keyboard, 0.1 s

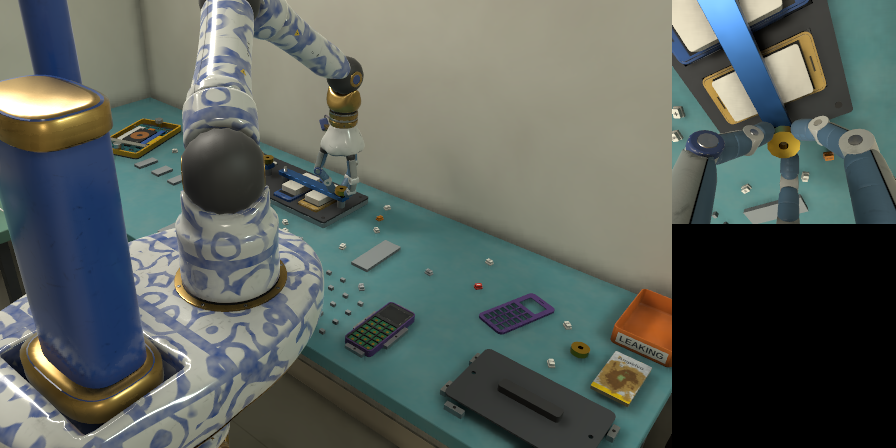R 27 654 1256, 0 100 -1, 100 0 -7, 22, tips 0 -18 146, 17 6 145, -15 15 146. Base. Camera 1516, 1 51 86, 100 -2 0

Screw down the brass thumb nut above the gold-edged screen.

> w1 x8 middle 0 -1 0
